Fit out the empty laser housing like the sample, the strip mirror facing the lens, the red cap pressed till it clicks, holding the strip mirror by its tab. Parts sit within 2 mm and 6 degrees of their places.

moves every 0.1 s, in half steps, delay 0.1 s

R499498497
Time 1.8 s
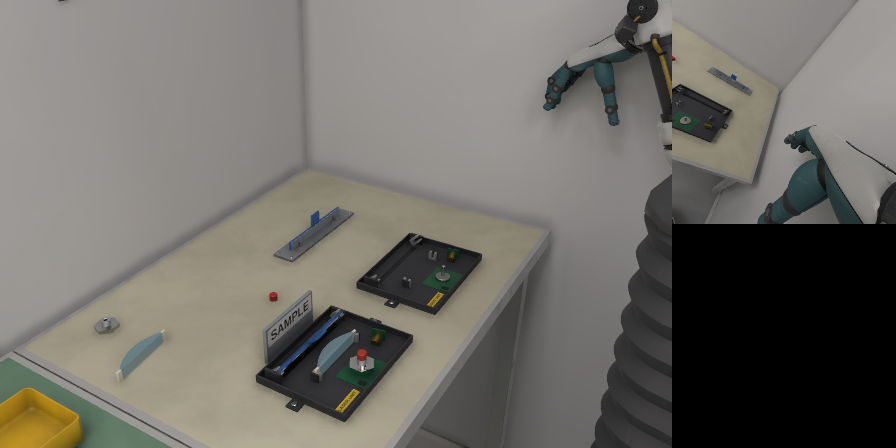C529 R604601532500600500428500570096t515488623i521606624m504606625r487607622l472604602e641615473

hold
Ri501500500r500489501l500498501
R499496497i502500500m501500500r500458494l502476507
Rm502500500r502437467l506446496
Rm502500500r503449447l507439468
Ri501500500r502476456l505460455
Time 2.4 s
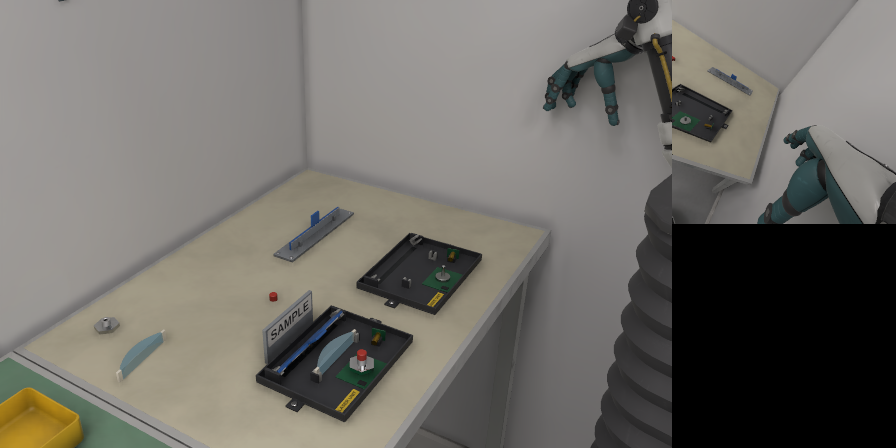C529 R604601532500600500428500570096t515488623i523605624m505606625r488551603l476563606e641615474

Rr501496479l501489465
Rl500501483
Rr500500498l500501494
Rr500501496l501500496 B501502503
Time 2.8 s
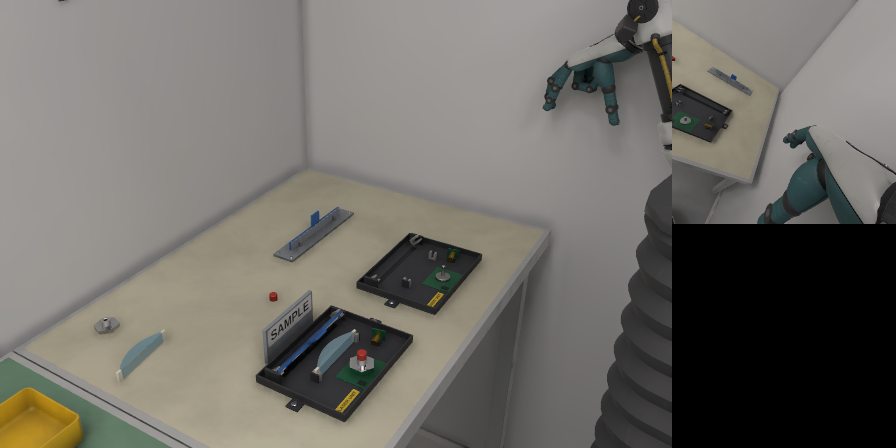C529 R604601532500600500428500570096t515488623i524605624m506606625r490539570l478539562e641615474

B503506511
Rr500500498 B505512522
Rr500500499 B508518533
B510524543
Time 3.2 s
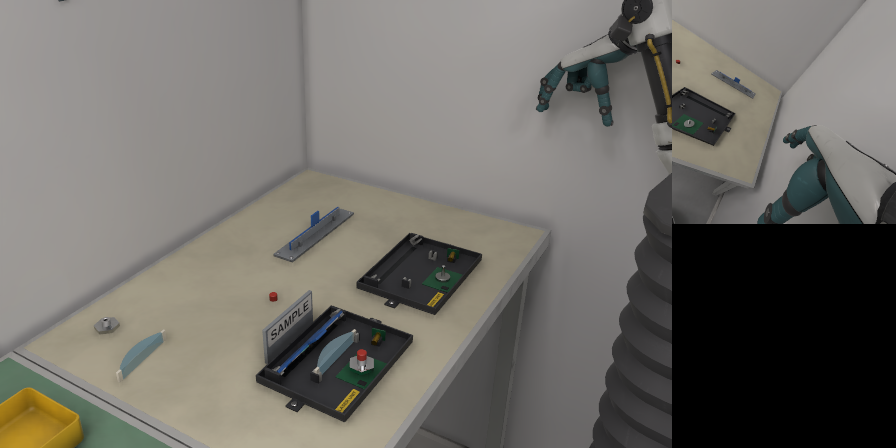C529 R599601530500600500426500567096t515488623i524605624m506606625r490540567l479539559e636615472

B512529552
B514533560
B515537567
B516540572
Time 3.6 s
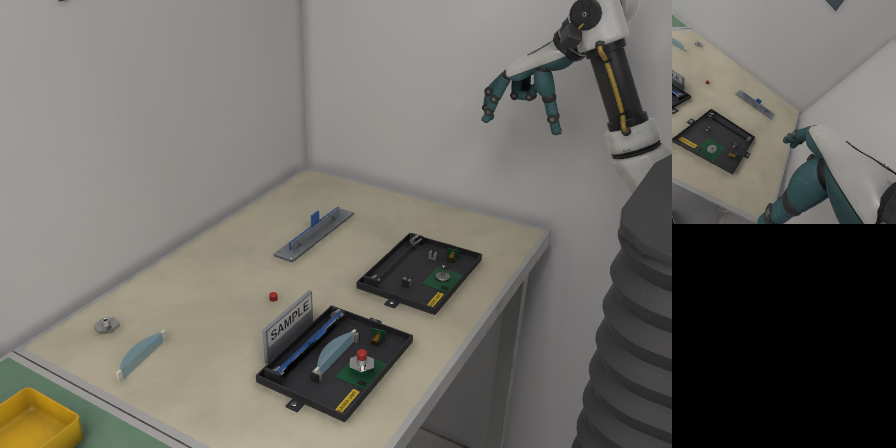C529 R571601518500600500417500555096t515488623i524605624m506606625r490540566l479539559e617614466

B517543577
B517544579
B517546582
B517545581
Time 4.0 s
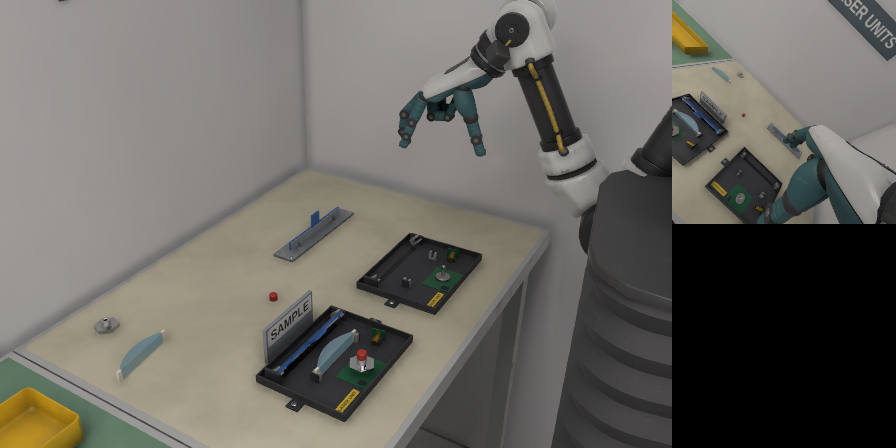C529 R530601489500600500405500533096t515488623i524605624m506606625r490540566l479539559e585614448

B517544579
B516541574
B515538568
B514534562
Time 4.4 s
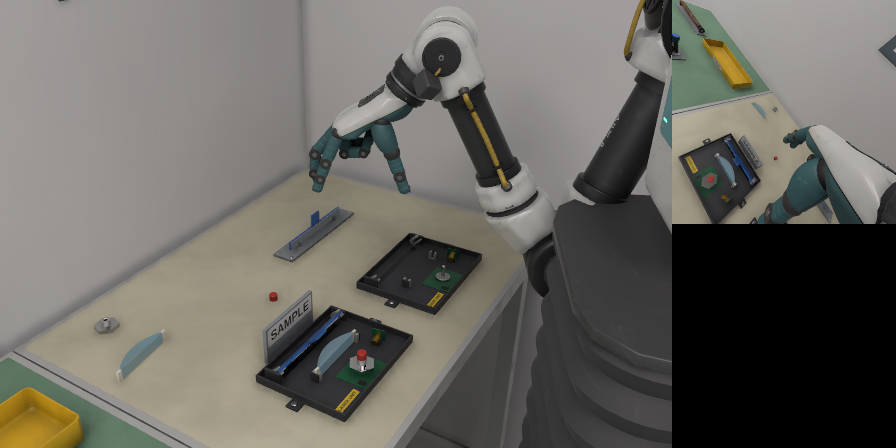C529 R503601458501600500401501513096t515488623i524605624m506606625r490540566l479539559e568615433

B513530555
B511526547
B509520536
B506514526
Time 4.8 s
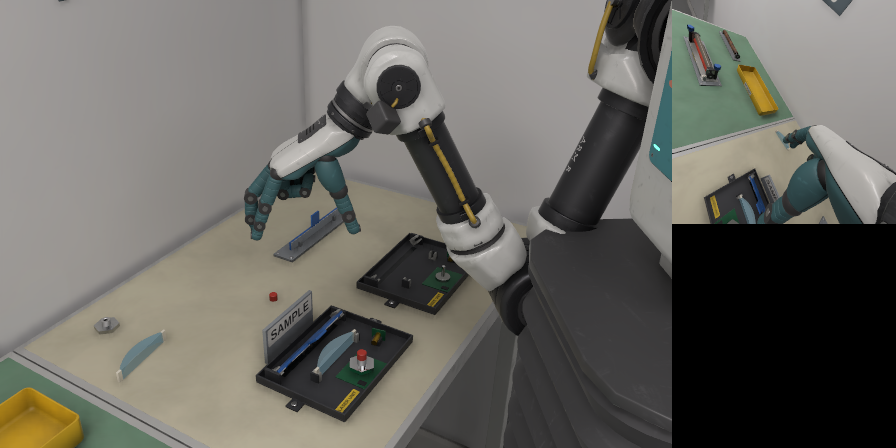C529 R487601429500600500400500496096t515488623i524605624m506606625r490540566l479539559e555615417

B504508515
hold
hold
hold
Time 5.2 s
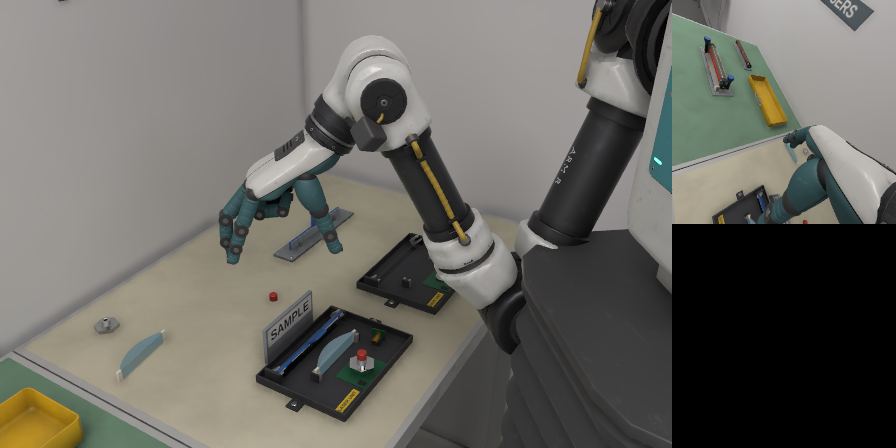C529 R483601420500600500400500491096t515488623i524605624m506606625r490540566l479539559e551615411

hold
hold
hold
hold
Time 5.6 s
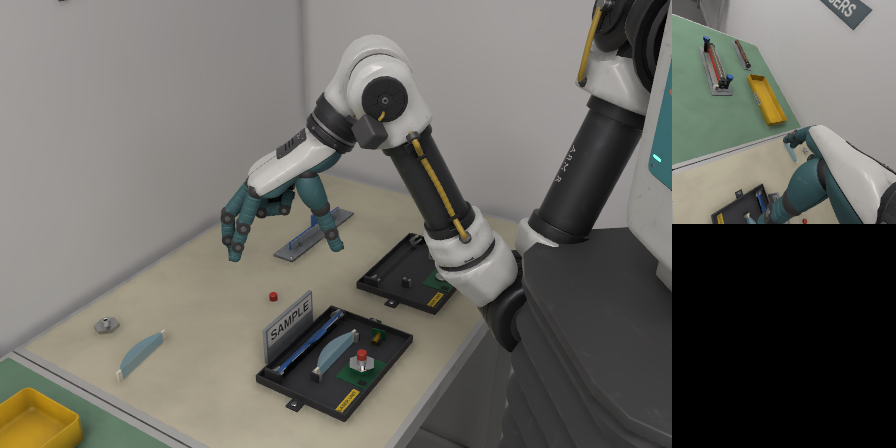C529 R483601421500600500400500491096t515488623i524605624m506606625r490540566l479539559e551615410

hold
hold
R501498498
R494498498500502500500
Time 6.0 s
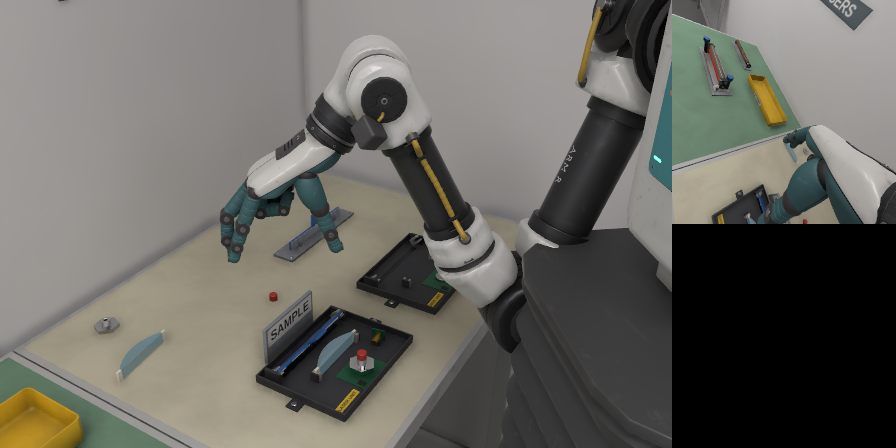C529 R483601421500600500400500491096t515488623i524605624m506606625r490540566l479539559e551615411

R485502500499504502500
R474506502499508502500
R460512506499512502500
R447516508501516504500
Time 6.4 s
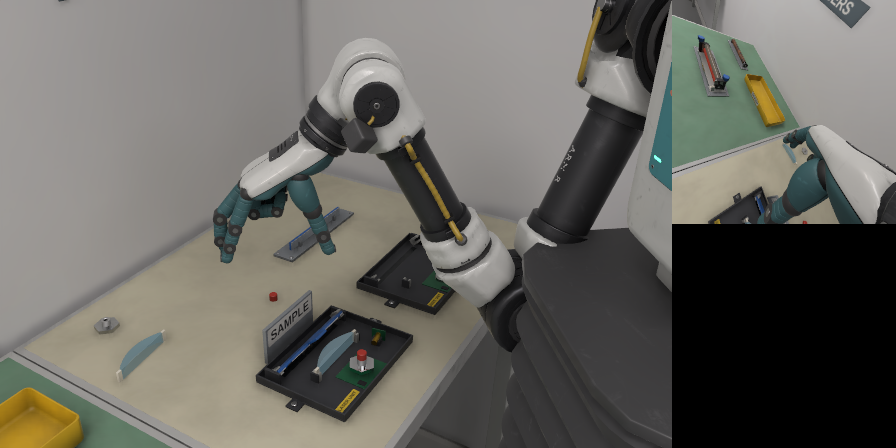C529 R479602421499600499400499495096t515488623i524605624m506606625r490540566l479539559e550614412

R439522514500518506500
R432526516501520509500
R426530523501522511500
R421536525501524511500
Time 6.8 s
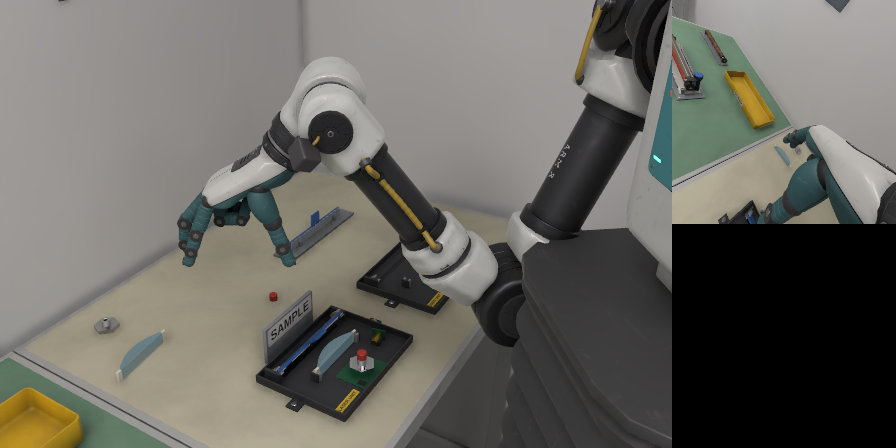C529 R465608425495600500401495509096t515488623i524605624m506606625r490540566l479539559e548614415

R419540531502524513500
R420544534502522515500
R423546537503520516500
R427548538503520516500
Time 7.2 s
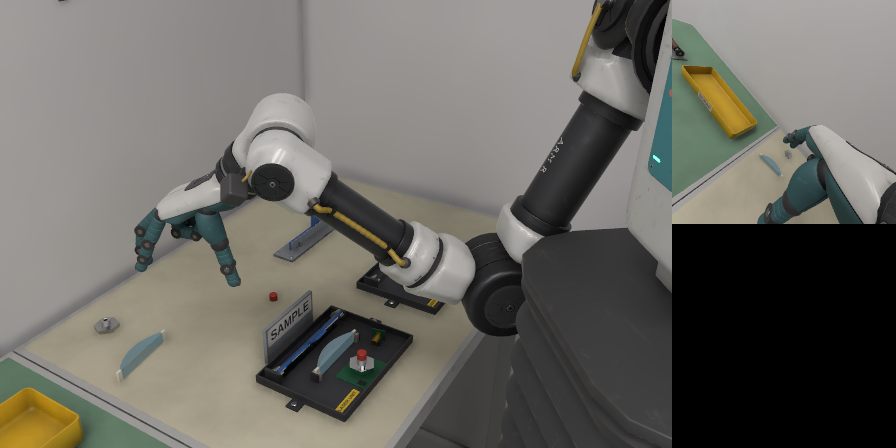C529 R449616431488599502403488523096t515488623i524605624m506606625r490540566l479539559e545613419

R435548540503518516500
R441548540502514515500
R449544536502512515500
R458542535502510515500
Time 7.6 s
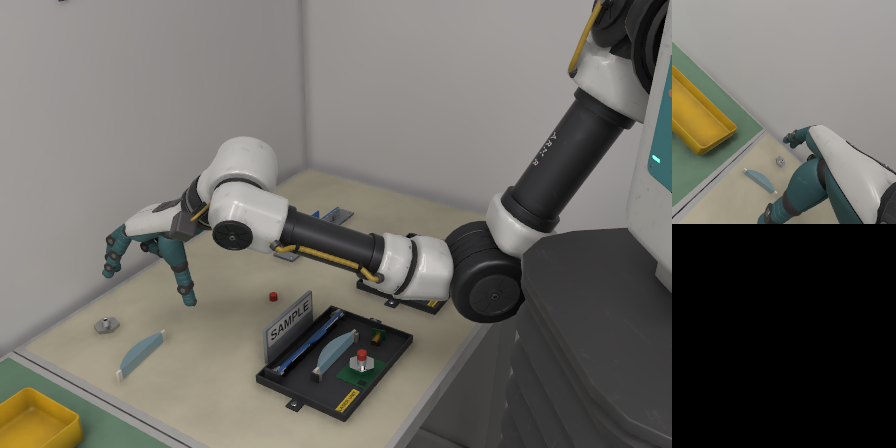C529 R433628442478597506409477536096t515488623i524605624m506606625r490540566l479539559e541611424

R465540531500508513500
R472534529501506511500
R480528523499504510500
R486522519500502508500
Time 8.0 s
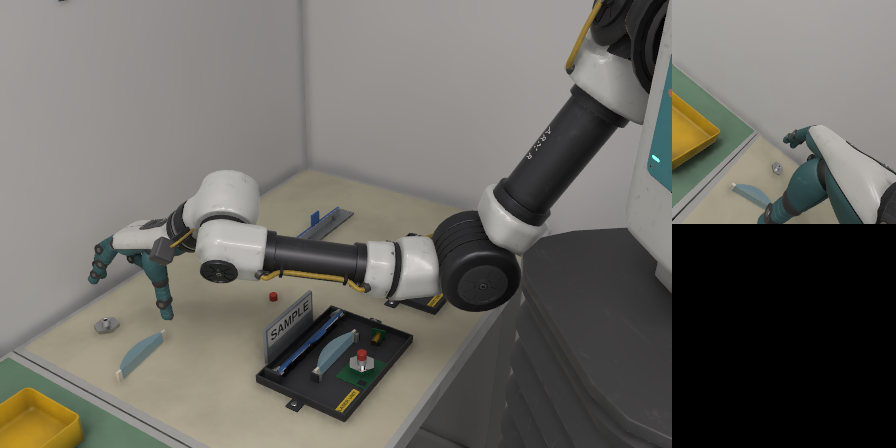C529 R425637448470595507414470540096t515488623i524605624m506606625r490540566l479539559e540610427

R491516514500502506500
R496506507
R499502502
hold
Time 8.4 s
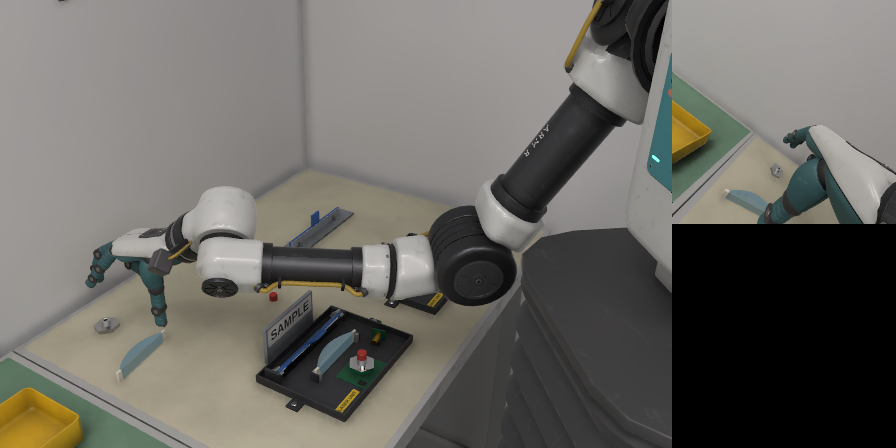C529 R423640451467594507415467541096t515488623i524605624m506606625r490540566l479539559e539610429

hold
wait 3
R505494497
hold
R503494497
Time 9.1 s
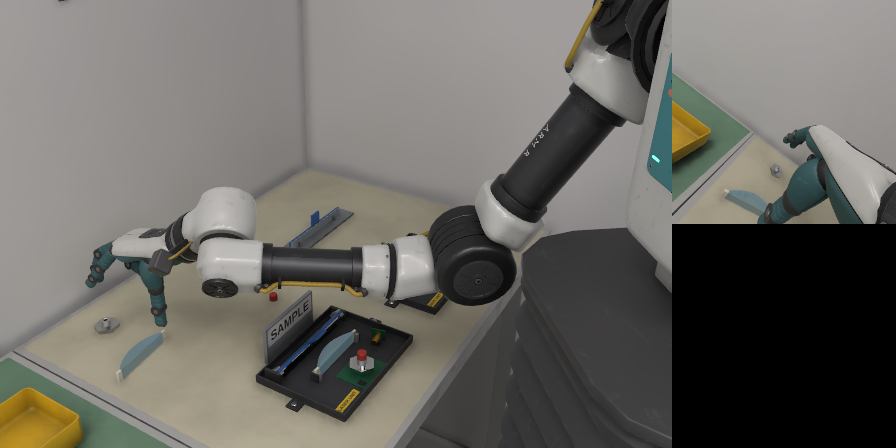C529 R423640451467594508415467541096t515488623i524605624m506606625r490540566l479539559e540610429

hold
hold
R503502499501500498500t500504501i500494501m500495500
R501510498499500496500t500512501i500485501m500488500
R501524498499500491500t500511501i500486501m500488500
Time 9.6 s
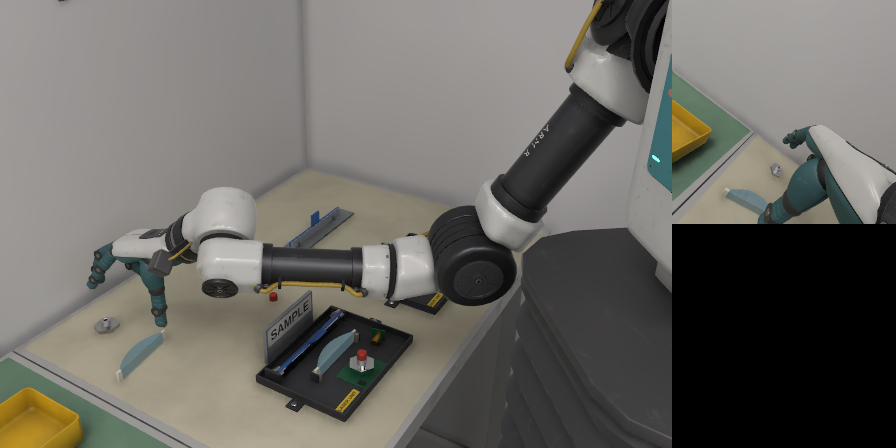C529 R423641451468595507415468541092t515493624i524598626m506601625r490540566l479539559e539609428

R501536498498500487500t500513500i500489500m500488500
R499544497499500483500t500512500i500489500m500488500
R499546497500500481500t500513500i500489500m500488500
R499540497498500485500t500513500i500489500m500488500
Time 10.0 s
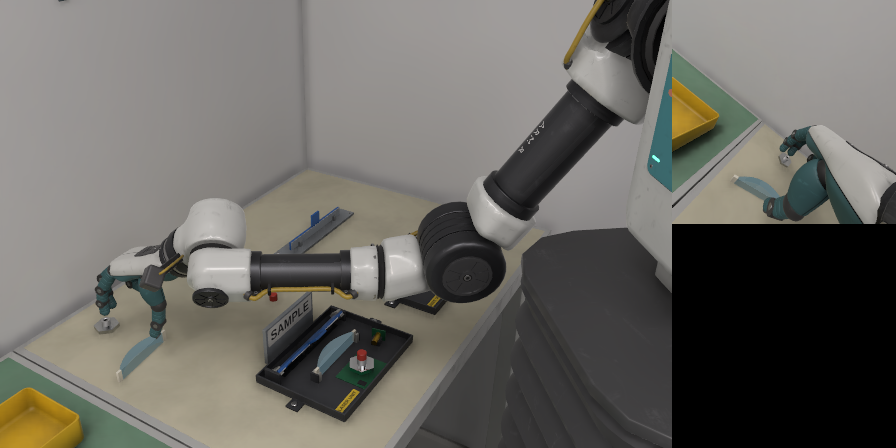C529 R423651451480598506412479542060t515508624i524582626m506585625r490540566l479539559e534607427

R500528500499500489500t500511500i500488500m500488500
R500518500500500492500t500510500i500489500m500488500
R503510499t500509500i500494500m500495500
R501504498501500498500t500502500i500497500m500495500
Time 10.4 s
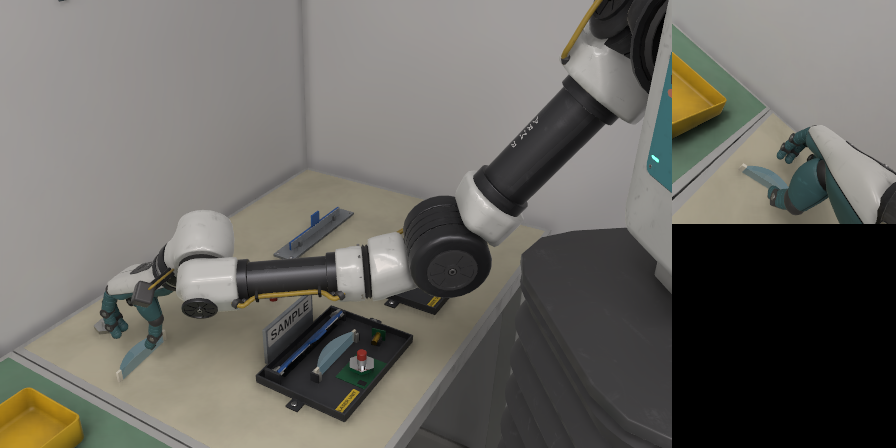C529 R423656451486599506410485542034t515521624i524570626m506572625r490540566l479539559e531605426

R503500499501500498500t500503500m500497500
Ri500497499m500498499
Rt500509499i500495499m500496499r500500498l500500499
Rt500502500i500498500m500498500r500500499l500500501
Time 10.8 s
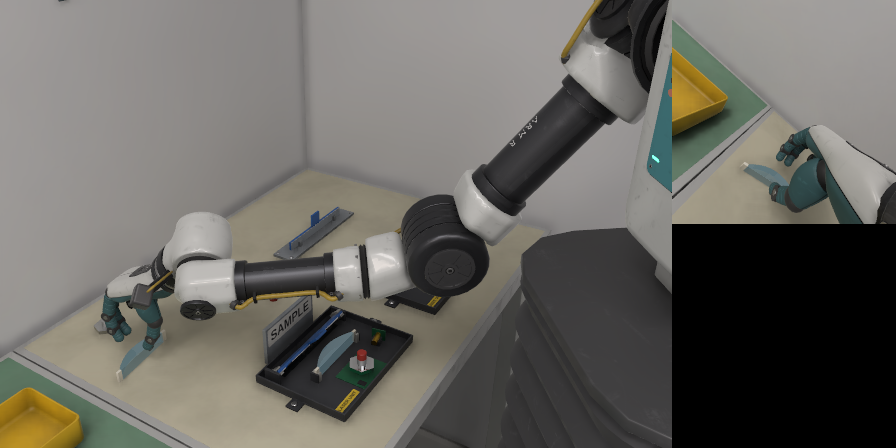C529 R423657451487599506410486542027t515525624i524567625m506569625r490540566l479539559e530605426

Rt500506498i500498499m500496499r500500498l500500499
Rt500497500i500503500m500501500r500500501l500500501
hold
Rm500502501
hold
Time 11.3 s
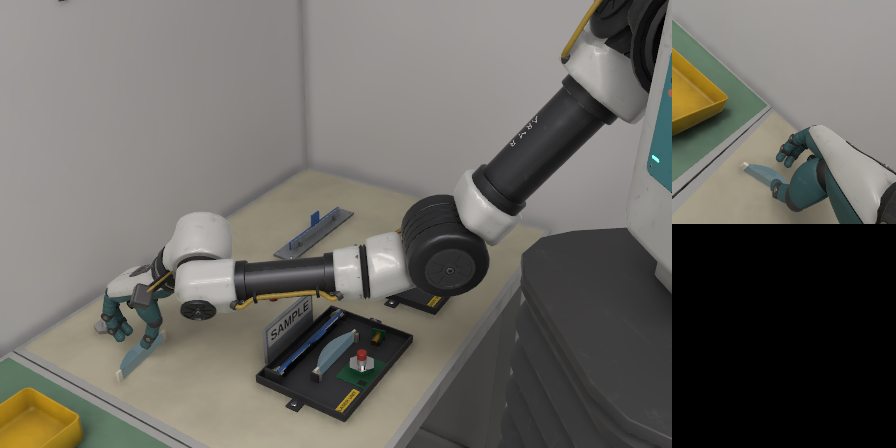C529 R423657451487599506410486542027t515526624i524568625m506568625r490540566l479539560e531605426

hold
R503500499
R503504499
R503508499
R502510501
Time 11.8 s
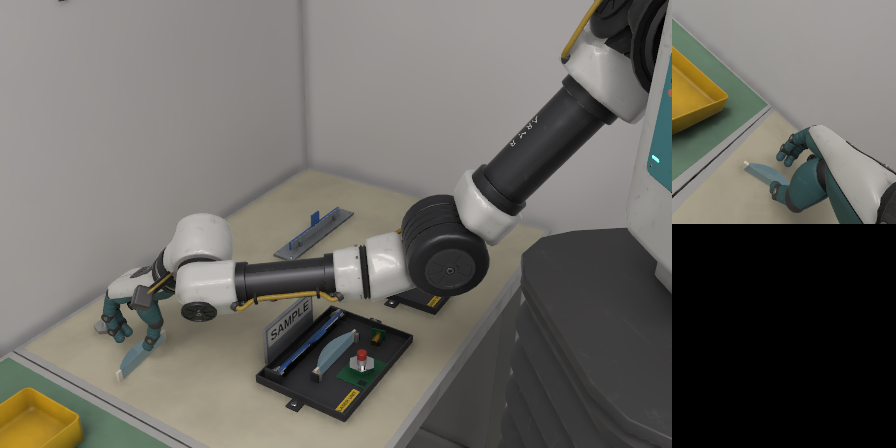C529 R423658451487599506410486542028t515525624i524568625m506568625r490540566l479539560e530604426

R502514501
R501516498
R503514497
R503510499
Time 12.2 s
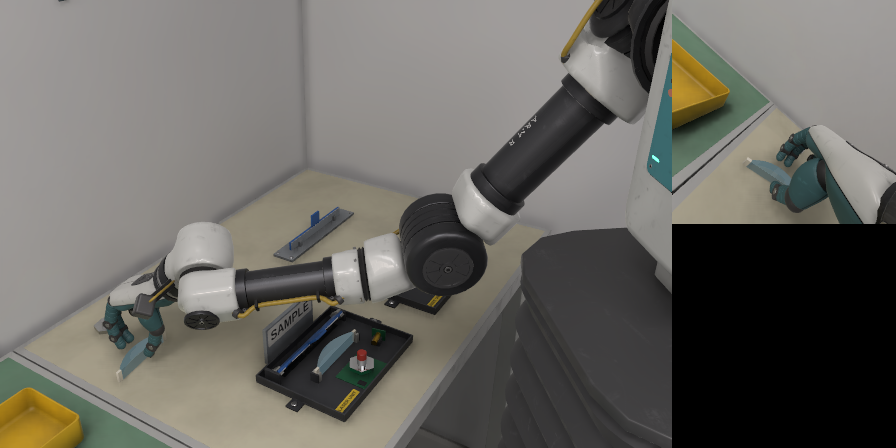C529 R423662451487599506410486542028t515525624i524568625m506568625r490540566l479539560e530604426

R503504499
R501500498
R501498498
hold
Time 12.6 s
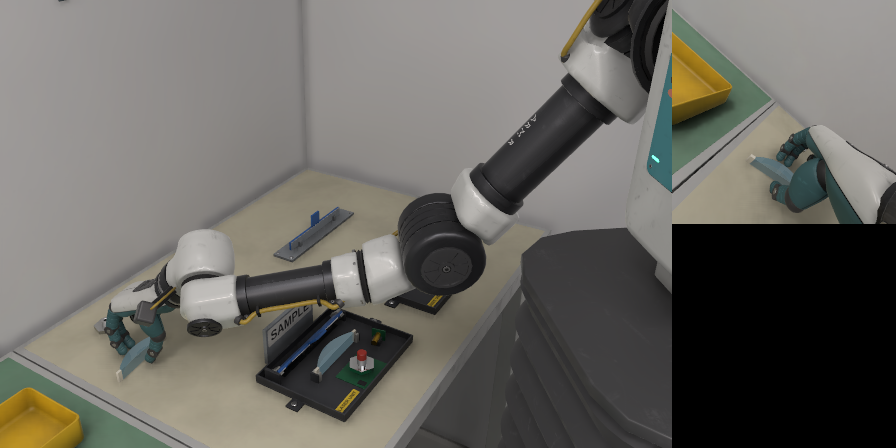C529 R423664451487599506410486542028t515525624i524568625m506568625r490540566l479539560e529604426

hold
Rt500504500i500497500m500495500
hold
Ri500496500m500495500
Rt500504500i500496500m500495500
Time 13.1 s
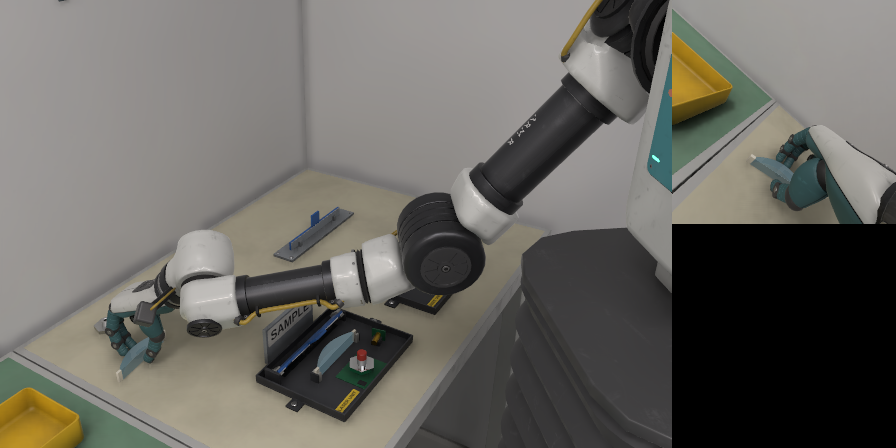C529 R423664451487599506410486542021t515528624i524565625m506563625r490540566l479539560e529604426

Rm500495500
Rt500503500i500496500m500495500
Rt500499500i500496500m500500499
Ri500496500m500501499
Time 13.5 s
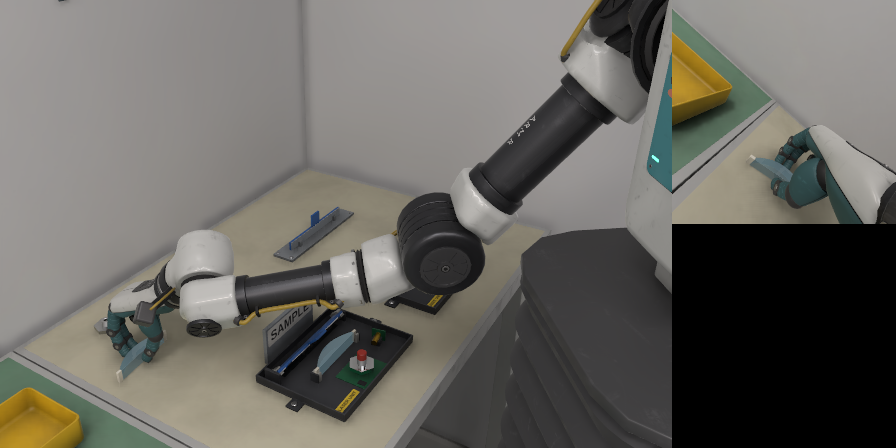C529 R423664451487599506410486542016t515529624i524561625m506560626r490540566l479539560e529604426

Rt500501500i500501500m500498499
Rt500507498i500500499m500495499r500500499l500500499
Rt501511498i499498499m500494499r500500497l501500497
Ri499497499
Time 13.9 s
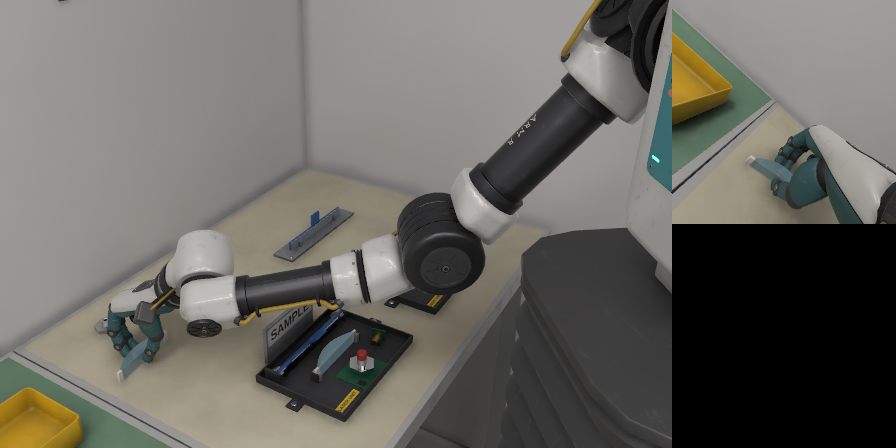C529 R423664451487599506410486542015t515530624i524561625m506560625r490540565l479539559e529604426

R503494499t500509498m500495498r500500497l501501497
R503490499t500508498r500500497l501500497
R503482499r500500497
R503476499r500500497l500500498
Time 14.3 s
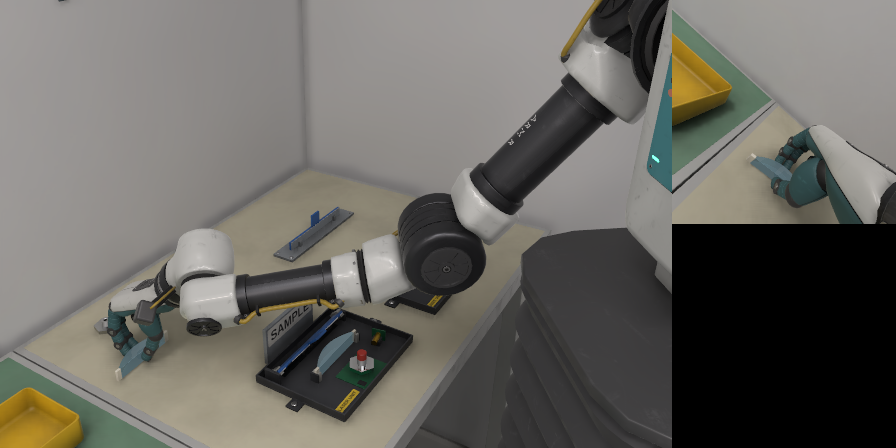C529 R423662451487599506410486542015t515531624i523561625m506560626r490540561l479539555e530604426

R503474499
R503476499r500501497l500500498
R503480499
R503486499l500501498
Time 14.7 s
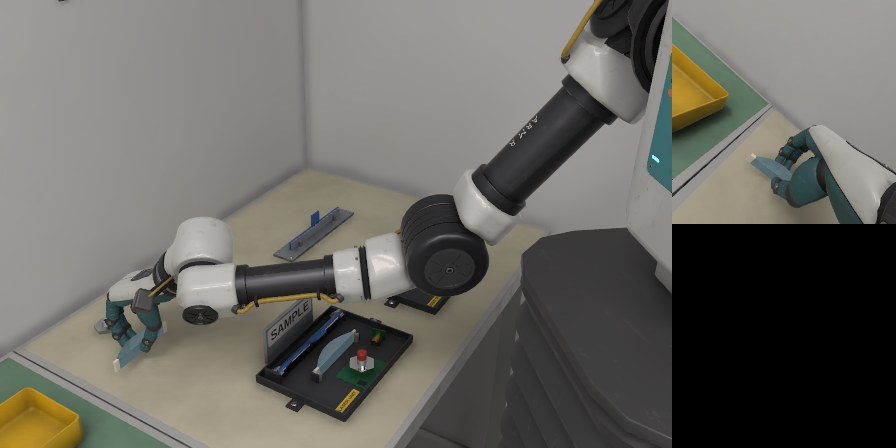C529 R423658451487599506410486542015t515531624i523561625m506560626r490540559l479539553e530604426

R503492499r499501498
R501494498
hold
Rr500502499l500501499
hold
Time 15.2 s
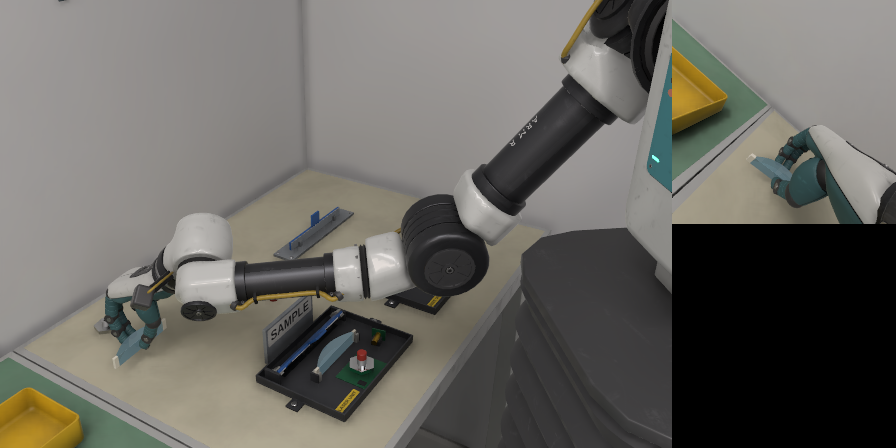C529 R423657451487599506410486542015t515531624i523561625m506560626r490542556l478541551e530604426

R503490503
R507482513499502502500
R514476536501502509500
R528474563504502522500
R545478583506502527500
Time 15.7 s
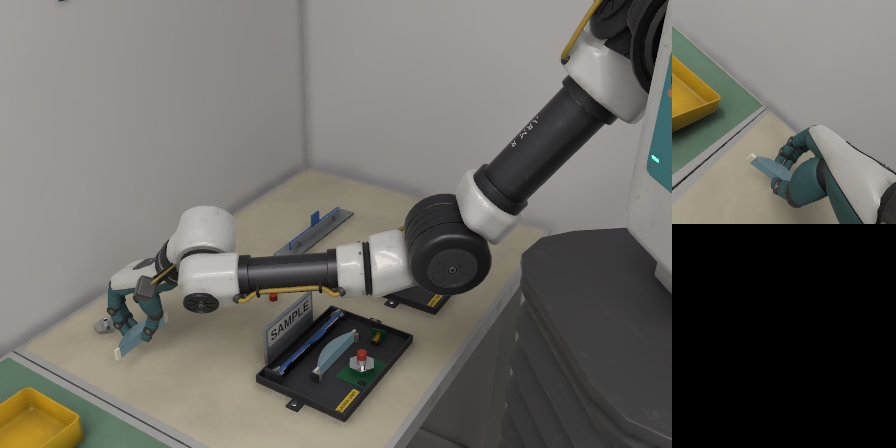C529 R425654457482598507411481542015t515531624i523561625m506560626r490543556l478542551e536607432

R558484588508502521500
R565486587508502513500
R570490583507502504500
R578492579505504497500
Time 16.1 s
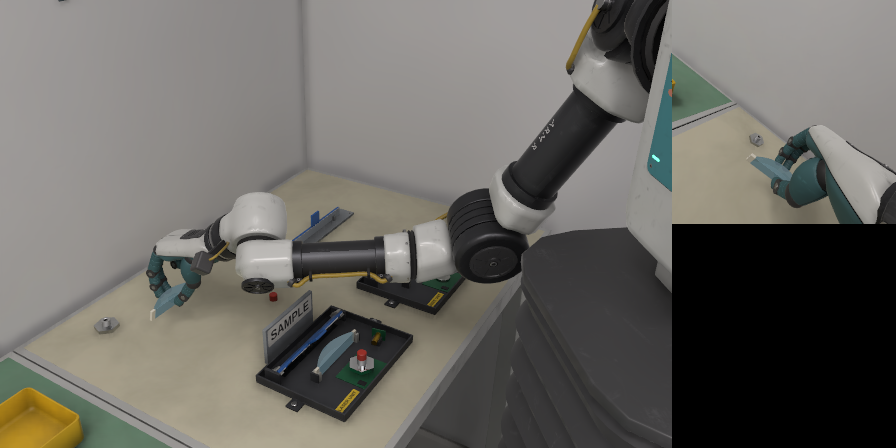C529 R437651476470594512416467542015t515531624i523561625m506560626r490543556l478542551e553610447

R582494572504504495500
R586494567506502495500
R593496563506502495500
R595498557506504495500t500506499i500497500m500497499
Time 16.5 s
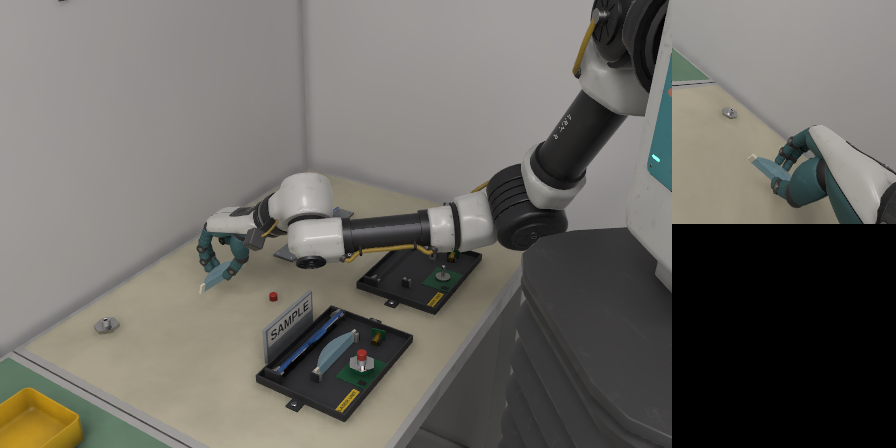C529 R455651491473595516415468543006t515536623i523559624m506556624r490543556l478542551e571606464

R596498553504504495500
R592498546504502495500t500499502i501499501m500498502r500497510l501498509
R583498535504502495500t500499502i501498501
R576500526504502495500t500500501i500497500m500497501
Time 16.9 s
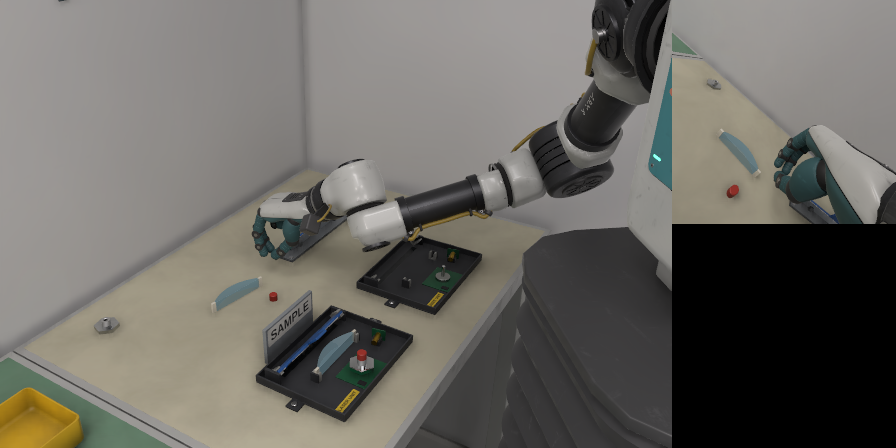C529 R475651502476595520415470544002t515538624i524557625m506554625r490541561l479540555e587592480

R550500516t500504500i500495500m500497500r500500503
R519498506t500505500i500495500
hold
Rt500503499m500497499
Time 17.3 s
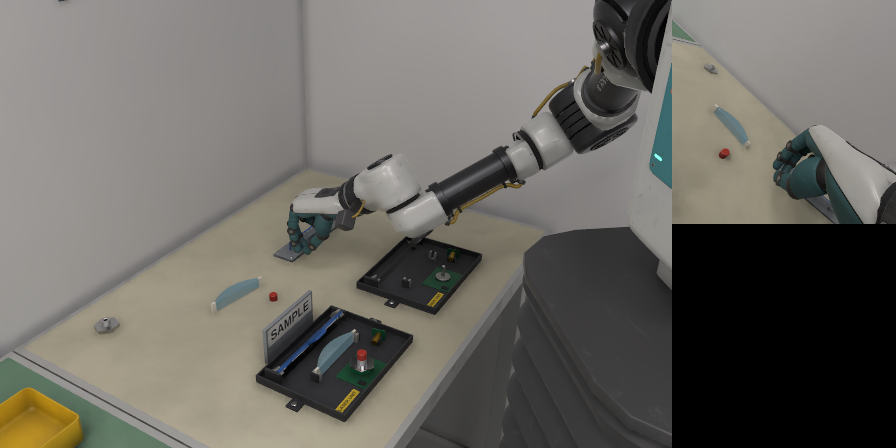C529 R484651505478595521415470544000t515541624i524553625m506551625r490540566l479539560e591584486

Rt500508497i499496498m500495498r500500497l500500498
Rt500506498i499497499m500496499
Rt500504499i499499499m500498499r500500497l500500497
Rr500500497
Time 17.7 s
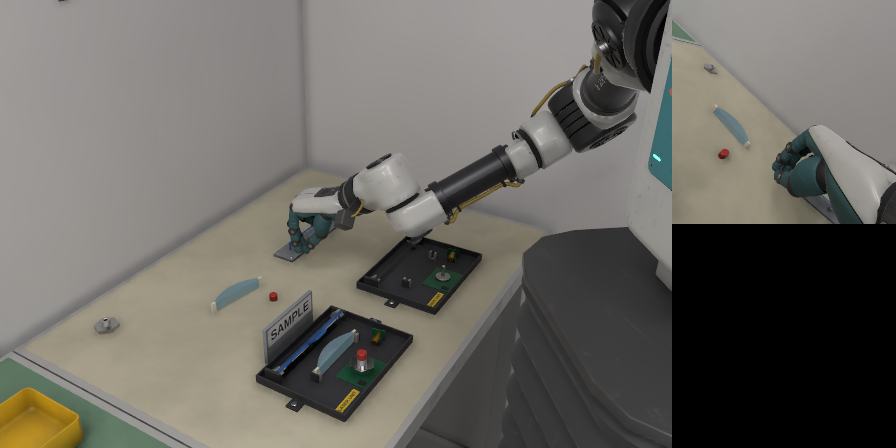C529 R484651505478595521415471544000t515542624i524551625m507550626r490540563l479540557e591584486

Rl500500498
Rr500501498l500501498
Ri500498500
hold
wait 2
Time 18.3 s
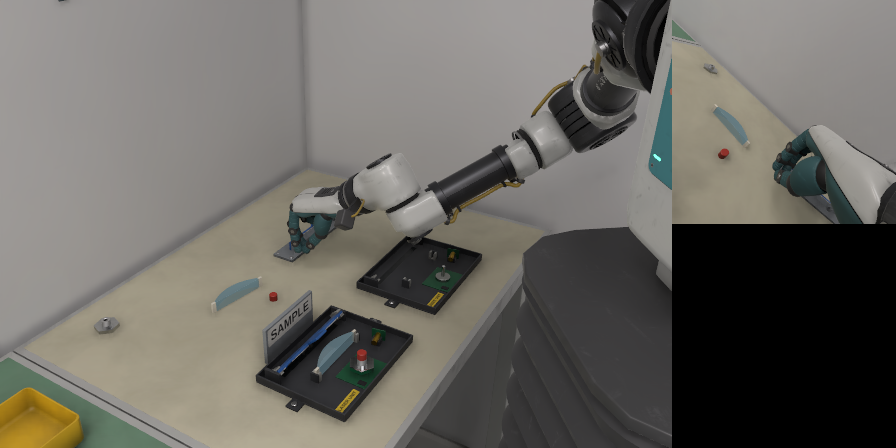C529 R484651505478595521415471544000t515542624i524552626m507550625r490541561l478541555e591584486

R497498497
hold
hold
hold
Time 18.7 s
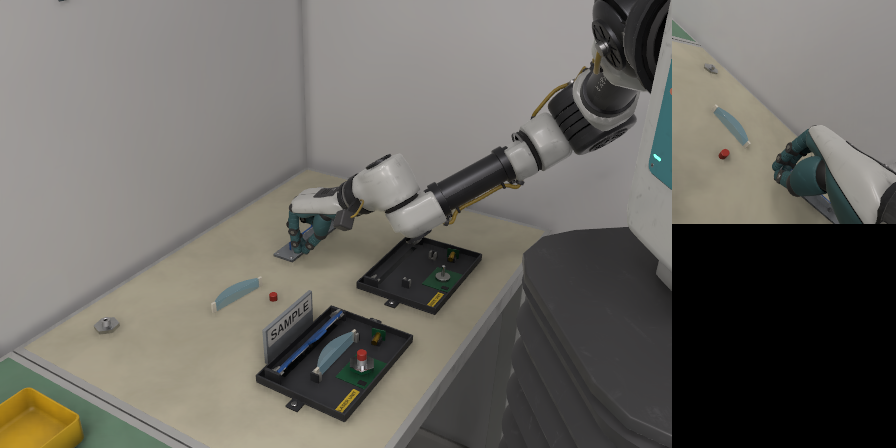C529 R483651505478595521415471544000t515542624i524551626m507550625r490541561l478541555e591585485

hold
hold
hold
hold
R499496497
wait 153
R499496497
R493488496t500501499i500500499m500500499r500500501l501499501
R484478491499504502500t500494500i500508500m500508500r500500502l500500502
R462472480498510506500t500486500i501510499m500512500l500500503
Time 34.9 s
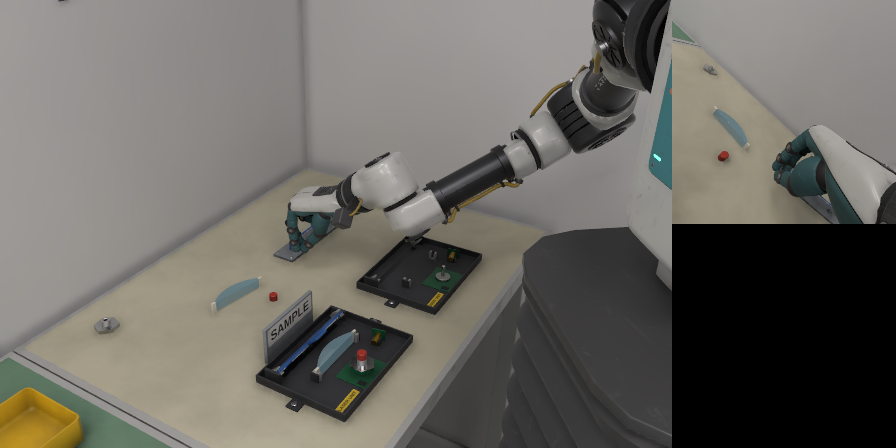C529 R483650505478595521415471544000t515541624i524552625m507551625r490541561l479540555e590584486

R439476466497514510500t500484500i500516500m500515500r500500502
R423488457494518511500m500512500r500500502
R418500455491518508500i499507501r500500502l500500501
R420512460487518500500r500500502
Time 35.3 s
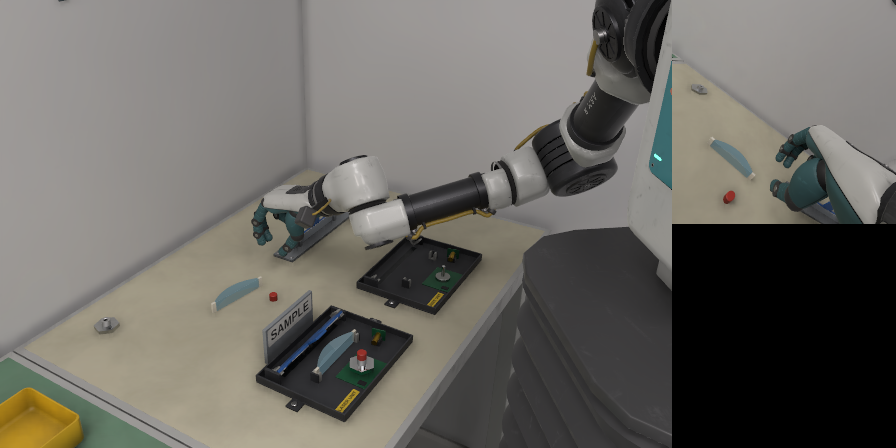C529 R469646498474594520423467555026t515526624i524567625m507567625r490541564l478540558e583597475

R432522468486516491500r500500502l500499501
R447528475485512481500
R464530482486508477500
R480528490492504485500l501499501
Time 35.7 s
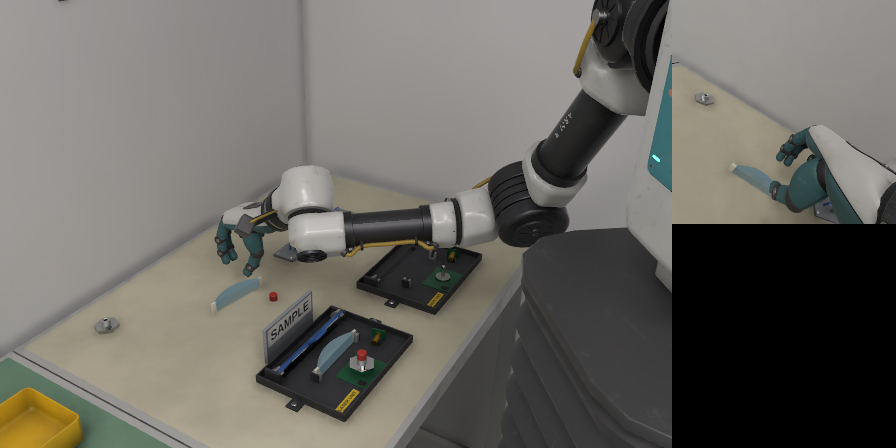C529 R455653492486598511427483566028t515525624i523568626m507569625r490541566l478539559e560608457

R492526493496502492500
R499514496
hold
hold
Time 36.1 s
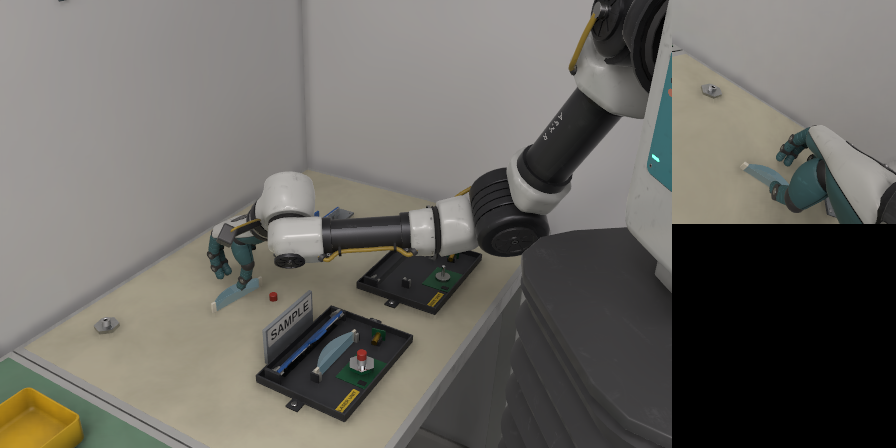C529 R454657491490599509427486567028t515525624i523568626m507569625r490541566l479539560e557609454

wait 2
R500498500
R499498497
R496496492 B500500498
R493496487 B500499495
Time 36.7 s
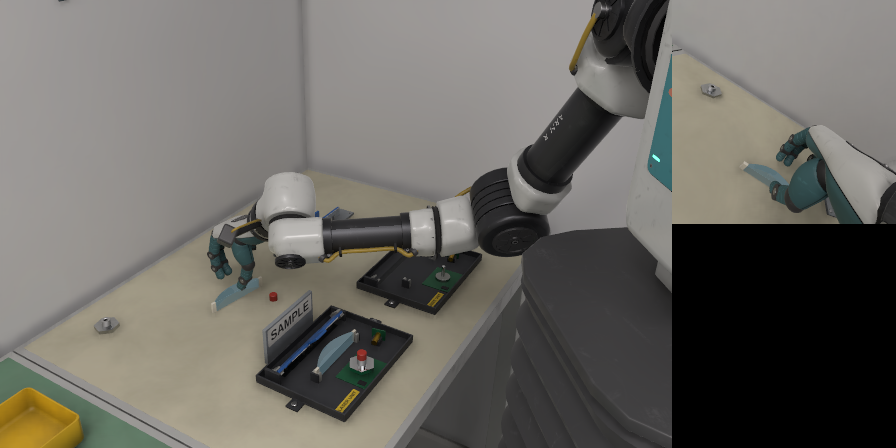C529 R454657491490599509427486567028t515525624i523568626m507569625r490541566l479539560e557609454

R488496484502498501500 B499499493
R484496478500496500500 B499499491
R481496473500494500500 B499498488
R479496468500494500500 B498498486
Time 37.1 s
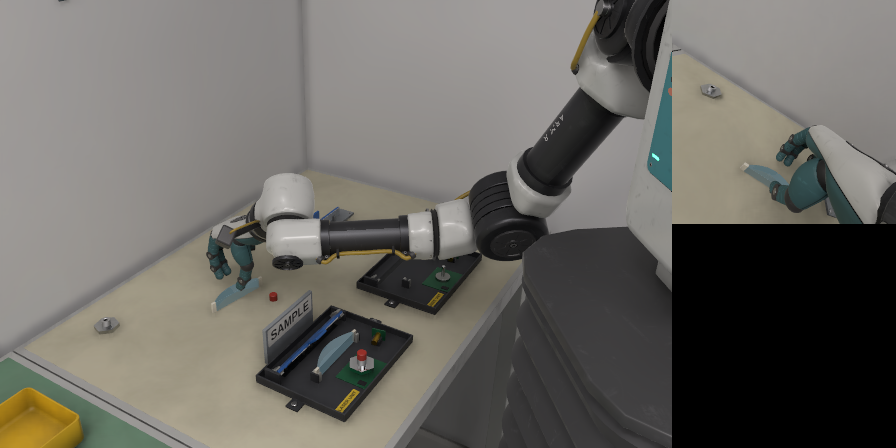C529 R454657491490599509427486567028t515525624i523568626m507569625r490541566l479539560e556609452

R473496464500494500500 B498498485
R473496460500494500500 B498497483
R468496456501492503500 B498497480
R466498456499492502500 B498497479
